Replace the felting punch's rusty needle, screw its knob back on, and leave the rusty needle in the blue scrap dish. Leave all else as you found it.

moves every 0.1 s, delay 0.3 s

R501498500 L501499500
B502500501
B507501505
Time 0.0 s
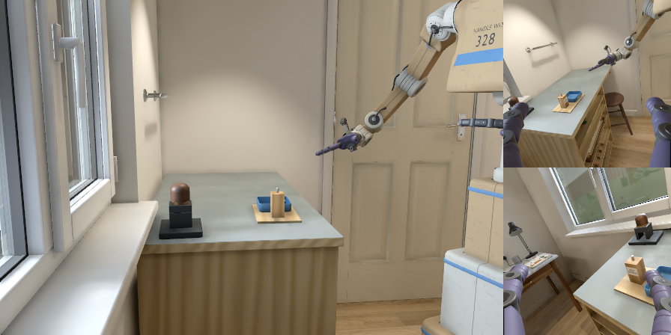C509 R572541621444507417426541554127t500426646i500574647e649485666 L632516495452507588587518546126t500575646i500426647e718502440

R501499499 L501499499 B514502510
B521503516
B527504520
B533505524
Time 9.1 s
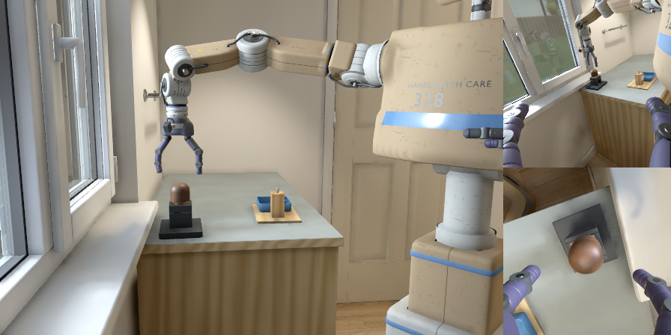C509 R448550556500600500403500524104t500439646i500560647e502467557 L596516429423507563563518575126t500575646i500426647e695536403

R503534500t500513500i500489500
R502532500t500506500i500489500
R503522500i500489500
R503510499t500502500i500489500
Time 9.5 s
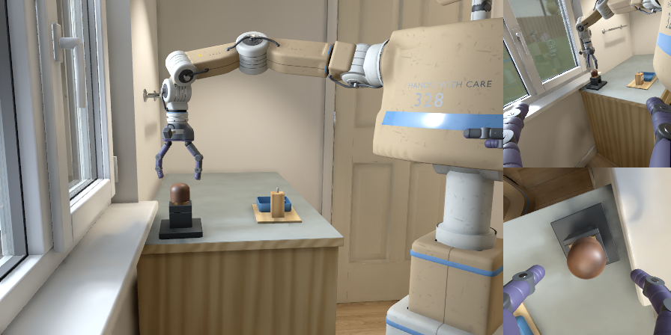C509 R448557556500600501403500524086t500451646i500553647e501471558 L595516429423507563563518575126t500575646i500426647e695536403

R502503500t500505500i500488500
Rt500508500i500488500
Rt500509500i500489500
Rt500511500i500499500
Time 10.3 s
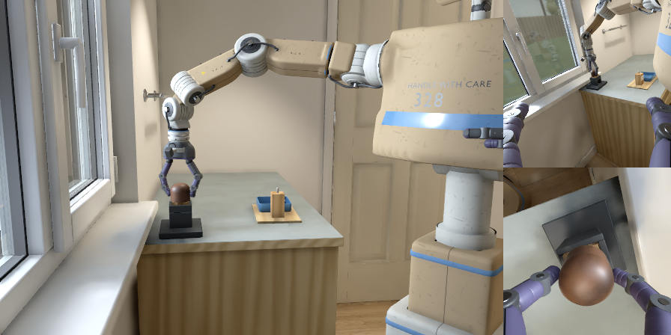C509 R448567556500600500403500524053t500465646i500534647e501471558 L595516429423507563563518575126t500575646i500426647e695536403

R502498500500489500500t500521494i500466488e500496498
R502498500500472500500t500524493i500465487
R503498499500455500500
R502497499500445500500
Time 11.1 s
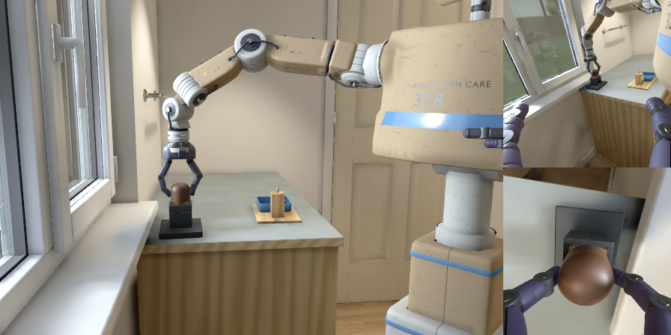C509 R448567556499600500409499458048t500466645i500530646e501467556 L595516429423507563563518575126t500575646i500426647e695536403

R503498500500445500500
R503498500500445500500
R502498501501446500500
R502498501501445500500
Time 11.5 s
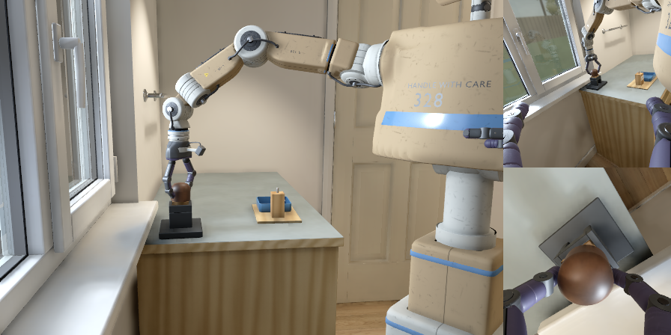C509 R448566556499600500467500406048t500466645i500530646e501465553 L596516429423507563563518575126t500575646i500426647e695536403

R502498501501444500500
R502498501500445500500
R502498501500446500500
R501498501500445500500
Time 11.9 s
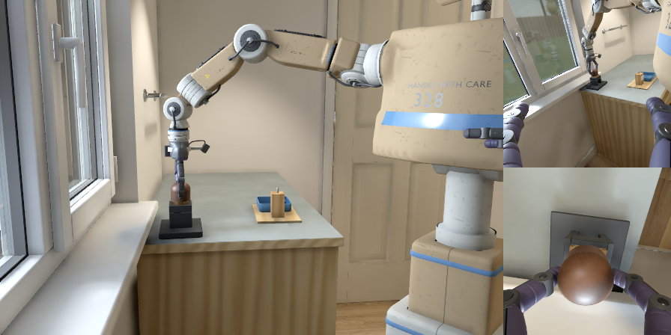C509 R448566556499600500544500410048t500466645i500530646e501464550 L596516429423507563563518575126t500575646i500426647e695536403

R501498501501446500500e499502496
R501498501501445500500
R501498501500445500500e501500499
R501498500500446500500
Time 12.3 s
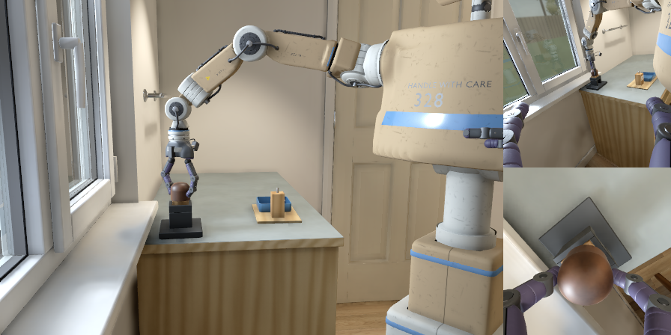C509 R448566556500600500594500467048t500466645i500530646e501464548 L596516429423507563563518575126t500575646i500426647e695536403

R501498501500445500500e500501500
R501498501500445501500
R501498500500445500500e500501500
R501498500500445500500
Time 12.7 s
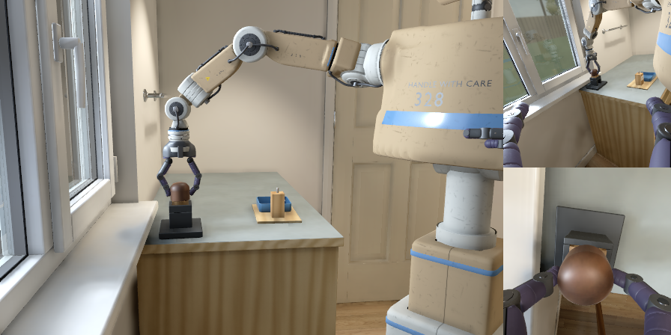C509 R449566556500600500590500544048t500466645i500530646e501464547 L596516429423507563563518575126t500575646i500426647e695536403

R501498500500446500500e500501501
R501498500500446501500
R501498499500446500500e500501499
R501498499500446500500e500501500
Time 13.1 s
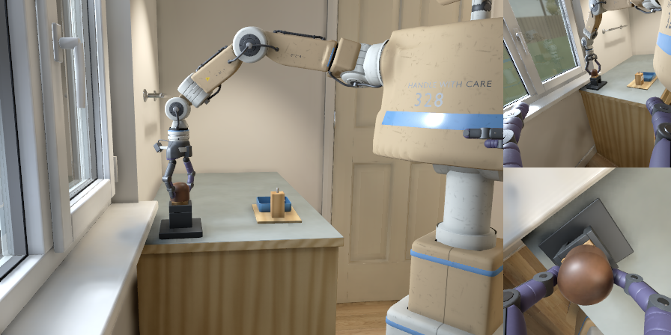C509 R448566556500600500531500595048t500466645i500530646e501465547 L596516429423507563563518575126t500575646i500426647e695536403

R501498499500444500500
R501498500500445500500e500501499
R501497499500446500500
R502497499500446500500
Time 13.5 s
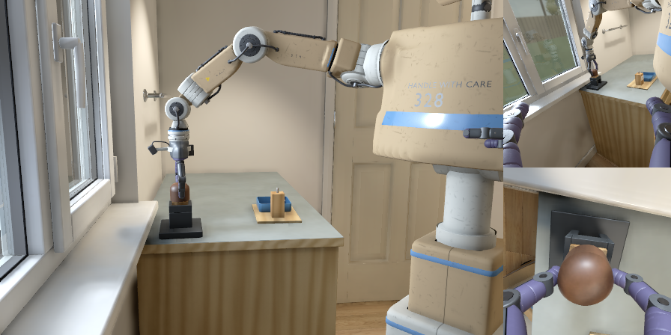C509 R448566556500600500455500589048t500466645i500530646e500465547 L595516429423507563563518575126t500575646i500426647e695536403

R502498499500449500500e499503496
R503498500500467500500
R503498500500488500500
hold
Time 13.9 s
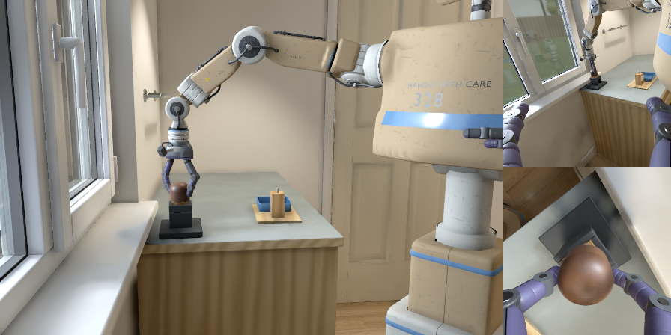C509 R448566556500600501405499531048t500466645i500530646e500465545 L595516429423507563563518575126t500575646i500426647e695536403

hold
Rt500512498i500482496
Rt500501500i500499500
R502498500500504500500t500498500i500502500
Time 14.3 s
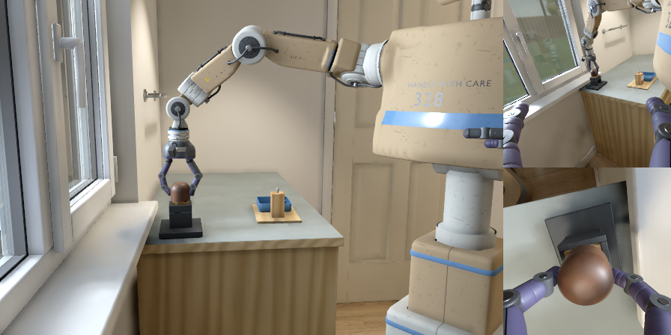C509 R448566556499600501401499512048t500466645i500530646e500465545 L595516429423507563563518575126t500575646i500426647e695536403

R502498500499510500500t500496500i500504500
R502498500499527500500t500493500i500507500
R502498500500544500500i500507500
R501498500500553500500t500498500
R501498500500556500500i500502500
